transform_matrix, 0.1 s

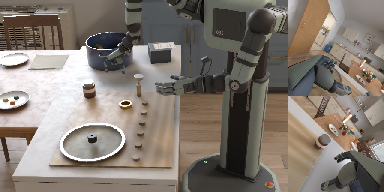R 282 -498 908, 0 -1 -100, 26 -96 1, 70, tips 12 -2 104, 20 80 106, 6 81 105, -8 34 55. L 488 -87 1053, -17 -97 -14, -98 17 -1, 71, tips 13 2 104, 18 -81 105, 3 -81 105, -11 -82 102. Base. Camera 1677 671 1792, -71 -51 -49, -56 82 -5
right matrix: 0.964 0.264 0.002 0.282 0.264 -0.964 -0.011 -0.498 -0.001 0.011 -1.000 0.908; gripper: 0.070; thumb: 0.012 -0.002 0.104; index: 0.020 0.080 0.106; middle: 0.006 0.081 0.105; ring: -0.008 0.034 0.055
left matrix: -0.031 -0.985 -0.170 0.488 -0.140 0.173 -0.975 -0.087 0.990 -0.006 -0.144 1.053; gripper: 0.071; thumb: 0.013 0.002 0.104; index: 0.018 -0.081 0.105; middle: 0.003 -0.081 0.105; ring: -0.011 -0.082 0.102
base: 0.000 0.000 0.000

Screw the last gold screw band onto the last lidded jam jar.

right matrix: 0.876 0.482 0.011 0.324 0.482 -0.876 -0.004 -0.445 0.008 0.009 -1.000 0.889; gripper: 0.071; index: 0.020 0.081 0.106
left matrix: -0.031 -0.985 -0.170 0.488 -0.139 0.173 -0.975 -0.086 0.990 -0.006 -0.143 1.053; thumb: 0.013 0.003 0.104
